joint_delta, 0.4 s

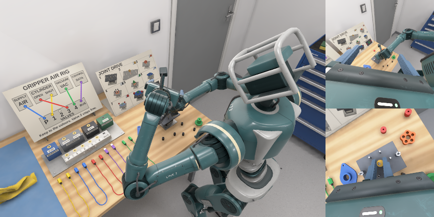R joints 74 -1 -91 86 -138 96 101, 488 64 895, 52 -15 -84, -26 -96 1, 18. L joints 50 67 17 129 -64 87 -1, 317 238 1285, 57 -70 -43, -81 -54 -21, 110. Torso joints 394. Base. Camera -155 669 1818, 53 -46 -71, -64 -76 2

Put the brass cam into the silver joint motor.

R489499491492490488503482 B500500500
